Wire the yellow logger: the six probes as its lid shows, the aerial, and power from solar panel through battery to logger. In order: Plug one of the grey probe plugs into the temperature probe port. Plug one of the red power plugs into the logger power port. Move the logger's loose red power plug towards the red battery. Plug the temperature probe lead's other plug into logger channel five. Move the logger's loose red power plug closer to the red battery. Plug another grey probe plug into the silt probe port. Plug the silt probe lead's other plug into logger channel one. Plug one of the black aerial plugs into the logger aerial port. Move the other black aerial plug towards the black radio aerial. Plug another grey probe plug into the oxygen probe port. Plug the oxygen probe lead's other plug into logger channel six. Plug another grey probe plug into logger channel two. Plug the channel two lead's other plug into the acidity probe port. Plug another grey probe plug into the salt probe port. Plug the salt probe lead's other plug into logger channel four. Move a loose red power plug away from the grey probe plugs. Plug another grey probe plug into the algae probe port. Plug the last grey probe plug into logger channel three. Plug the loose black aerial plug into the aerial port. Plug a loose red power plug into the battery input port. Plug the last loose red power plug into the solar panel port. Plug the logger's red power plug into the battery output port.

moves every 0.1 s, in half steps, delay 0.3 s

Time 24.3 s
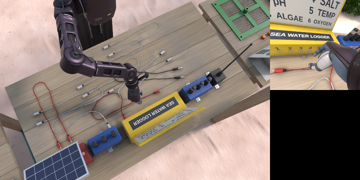C571 R526785337536592511500512401015t512520604i513559605m505536562r492534555l482533549e449712354

R534528523494476497500
R519522512498490498500
R509512505
hold
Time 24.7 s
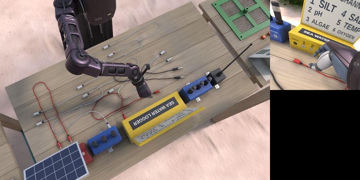C571 R538789345534593515539500408015t512520604i513559605m505536562r492534555l482533549e453716354

hold
hold
R509508505500502500500
R519518510
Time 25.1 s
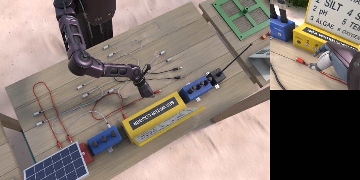C571 R539792346534593515541500409015t512520604i513559605m505536562r492534555l482533549e456719355

R532532515500502498500
R536538517e529550507
R532542515500502498500e525554510
R521538512
R513528507
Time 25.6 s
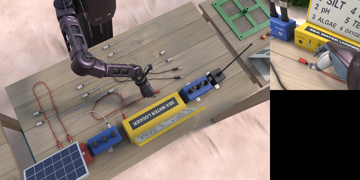C571 R542795347534593515540500408015t512520604i513559605m505536562r492534555l482533549e459722356

R507518505t500505500i499496500
R502510504
R500504502t500505500i500495500
R500500502t500504500i500495500
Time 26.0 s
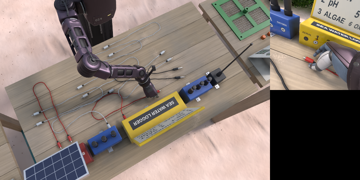C571 R547803349535592515540500408015t512520604i513559605m505536562r492534555l482533549e463730357

Rt500504500i501495500
Rt500505500i501495500
Rt500505500i501495500
Rt500501500i500498500
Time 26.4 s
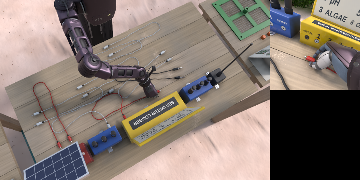C571 R548804350535592515540500408007t513526605i513554605m505536562r492534555l482533549e463732357

Rt500510497i501491497m500500499r500500499
Rt502518492i503482492m500500497r500500498l500500498
Rt502521491i504481491
R500496502t501513495i502488495m500500497r500500497
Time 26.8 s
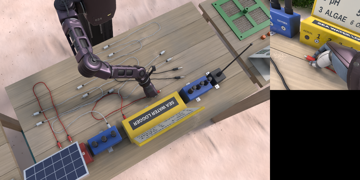C571 R547804350535592515540500408004t513527605i513551606m505536562r492534555l482533549e463732357

R500490502t500510497i501491497m500500497l501500498
R500476502r500500498
R500460502m500500497r500500498l501501498
R500442502t501510497r500500498l500500498
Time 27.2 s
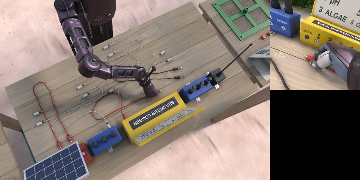C571 R548804349535592515540500408002t513529604i513550605m505537559r492534553l482533548e463732357

R494432501500504500500
R477434494502512502500m500500498r500500498l500500498
R454448482504524502500
R427470471506538501500
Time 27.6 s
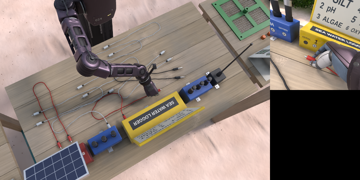C571 R547796349535592515539500408002t513528604i513550605m505537556r492533550l482534545e462727357

R403486459508550501500m500501498r500501499l500501499
R391496455510558501500t501513496i502488496e434484484
R389498455510560501500t502515495i503485495e439488488
R387500455510562501500t502517494i503483493r500501499
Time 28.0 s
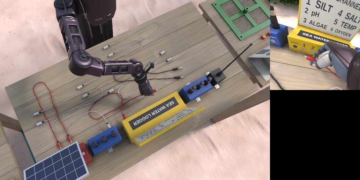C571 R537787345537592511521503402002t513528604i513550605m505537554r492533549l482534544e455719355

R387502455508560501500t502519492i503481491
R389500453508560499500t502521491i503479490
R389500453508560499500t503522490i502479489r499501499e440482500
R393502456506558499500t505522491i499479490e450478503
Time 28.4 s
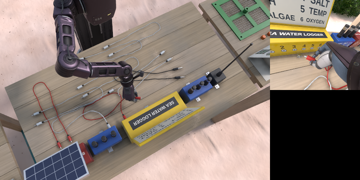C571 R516786335540592502482510402002t513529604i514550605m505538553r492535548l482535543e442717352

R395506458502558500500t508521491e460472506
R399510460498556502500e470482505
R403510459495552507500t506520492i504481492r500501500e476488504
R403510459495552509500t502518493i503484493e484488504
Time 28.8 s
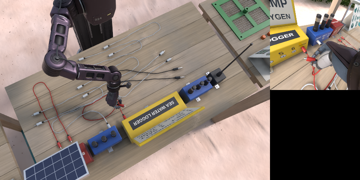C571 R494787325539591490445514417002t510529604i514549605m505538553r491536547l482535543e430715352

R406512461495552509500t498511496i502490496e486498501
R406512461495552509500t497509497i502491497e484506500
R406514461497552508500e488502501
R406514461497552508500t497509497e500500500
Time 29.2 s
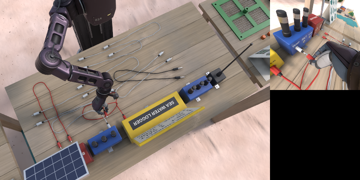C571 R474789317530592475419511442002t517529604i513550605m505538553r491536547l482535543e425712352

R409512459497552508500e498504500
R416512460497548508500t498511497i502489496
R422518464499544508500
R443524470499532506500t499513496i502486495
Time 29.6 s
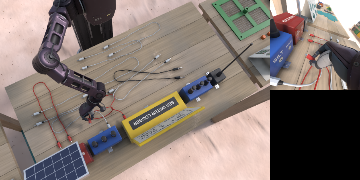C571 R455792308515593465404505473003t515529604i514550605m505538553r491536547l482535543e423712353

R465530475500520504500t500516494i502484494
R484536481t500518493i502482493
R497536486t501520491i503480491
R501530490t501522490i503478489
